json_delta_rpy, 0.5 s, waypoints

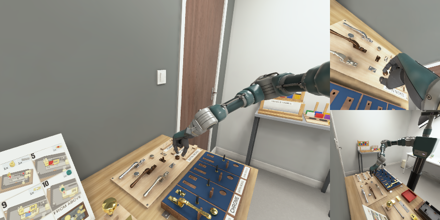R 528 -268 75, 0 -1 -100, 98 -22 1, 7, tips 15 31 124, 16 63 125, 6 44 75, -10 40 66, -22 39 60. Base. Camera 302 313 484, 45 -84 -30, -88 -48 1

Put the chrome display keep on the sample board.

{"arm": {"position": {"x": 24.4, "y": 16.5, "z": -28.4}, "rotation": {"roll": 0.6, "pitch": 0.3, "yaw": 0.0}, "thumb": {"thumb_x": 0.1, "thumb_y": -0.1, "thumb_z": 0.0}, "index": {"index_x": -0.1, "index_y": 0.0, "index_z": 0.0}, "middle": {"middle_x": -0.1, "middle_y": -0.5, "middle_z": -0.4}, "ring": {"ring_x": -0.1, "ring_y": -0.2, "ring_z": -0.2}, "little": {"little_x": 0.2, "little_y": 0.0, "little_z": -0.1}}}
